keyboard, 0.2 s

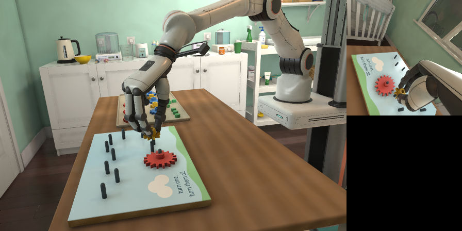R -74 254 676, 0 100 0, -76 0 -64, 13, tips 21 46 176, 34 81 178, 9 80 178, -14 61 79, -31 60 72. Base. Camera 348, -2 31 95, 100 5 0

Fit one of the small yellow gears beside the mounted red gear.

> f5 s1 k3 q1 j1 x13
